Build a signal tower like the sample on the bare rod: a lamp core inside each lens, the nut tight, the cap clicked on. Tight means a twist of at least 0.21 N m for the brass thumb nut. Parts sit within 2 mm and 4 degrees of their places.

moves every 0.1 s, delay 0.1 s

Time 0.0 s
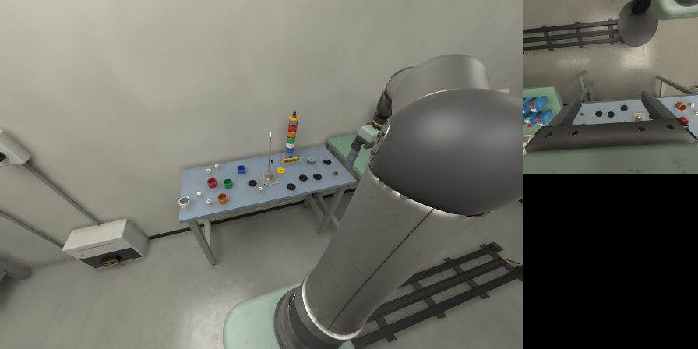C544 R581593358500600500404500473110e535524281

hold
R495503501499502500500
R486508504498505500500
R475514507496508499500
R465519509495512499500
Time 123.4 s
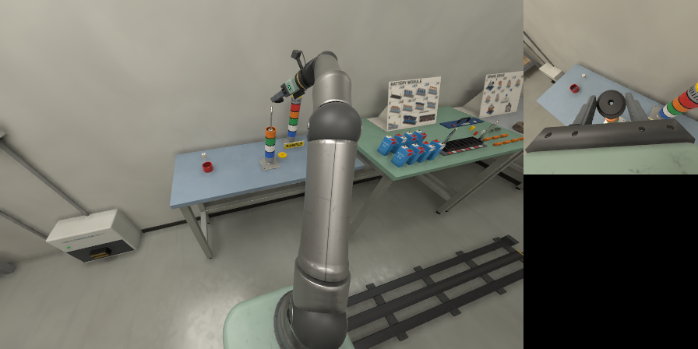C544 R512572445439562549563500578052e532545328

R493504502
hold
hold
R499507500
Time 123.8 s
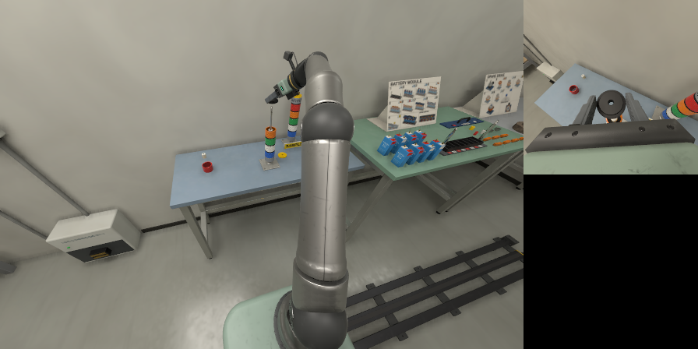C544 R508574446441564549564500577052e529546328

R499514500
R499514500
R500513500
R501521500
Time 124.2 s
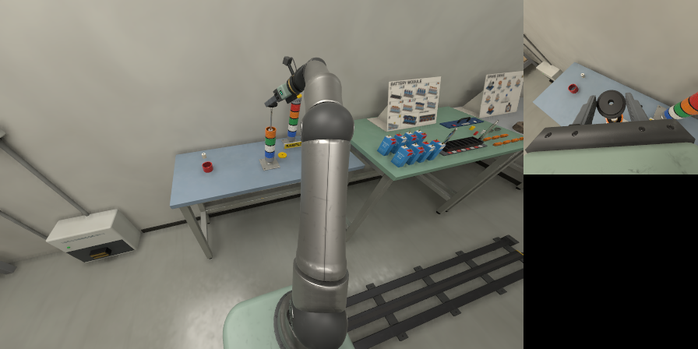C544 R508579446441564549564500577052e529545328

R501532500
R500542500
R500547500
R500543500
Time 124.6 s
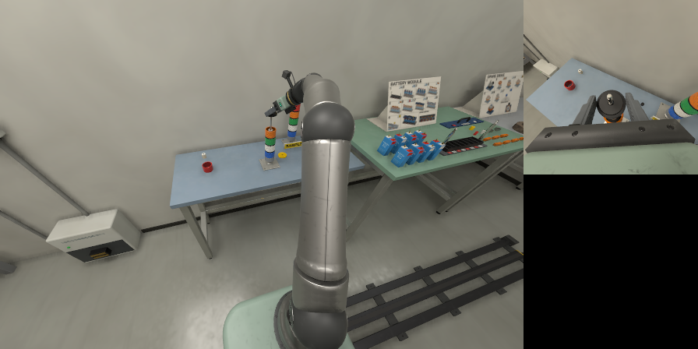C544 R508592446441564549564500577052e530546328

R500533500
R500521500
R500512500
R500505499
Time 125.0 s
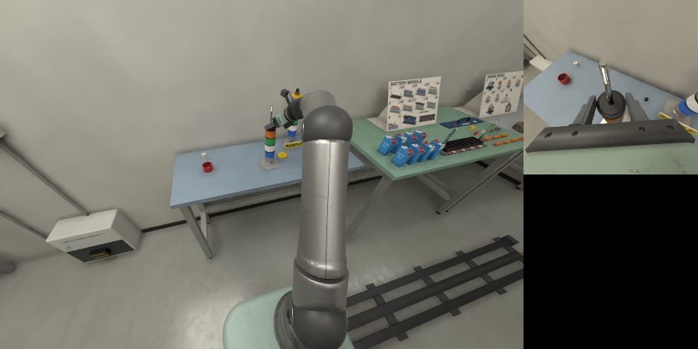C544 R508607446441564549564500577052e530547330

hold
R500501500
hold
R500501500500500500522
hold
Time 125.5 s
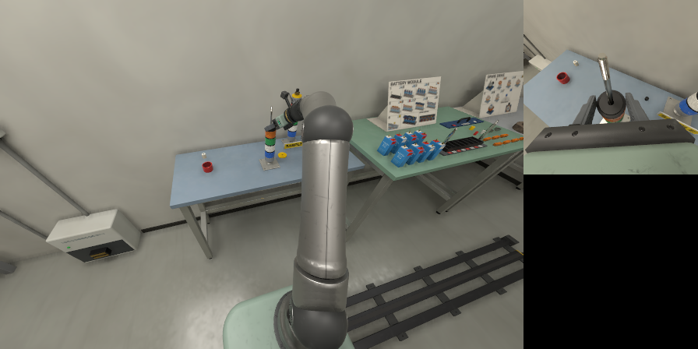C544 R508608446441564549564500577052e531548331

hold
hold
R501499499
R506496493
R511493485500501500500
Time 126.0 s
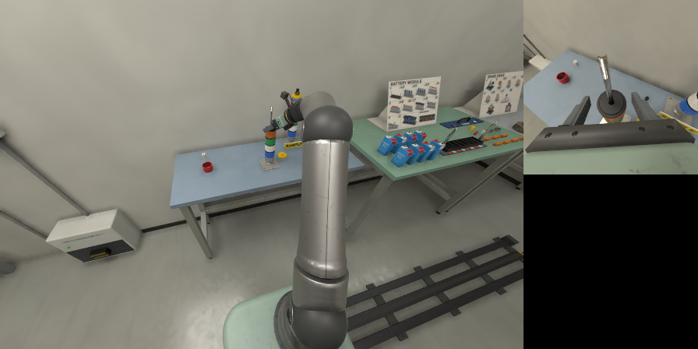C544 R508608446441564549564500577074e531547330

R510489474500502499497
R504489467499504499500
R489492467499506499494
R473500473499506499489
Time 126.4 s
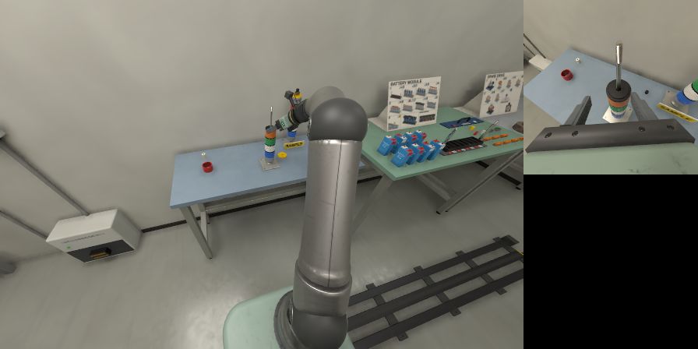C544 R512604436443564551567500575071e531540320

R460508483499506499500
R455514492499505500496
R452518500499504500500
R452520505500503500496
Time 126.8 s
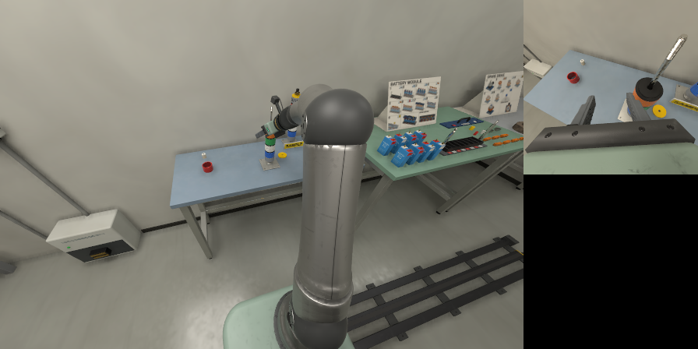C544 R496607428448565555573500568056e525534312

R452522509500503500500
R454522511
R454523513500501500500
R456524515500501500496
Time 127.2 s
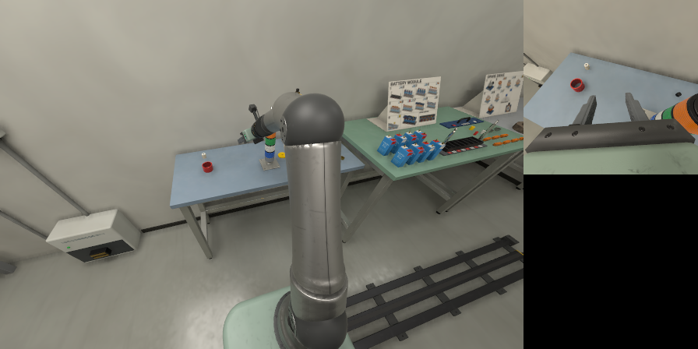C544 R475616431450565557576500565052e517538317

R456524516501501500500
R457524517501501500500
R457524517
R458524518
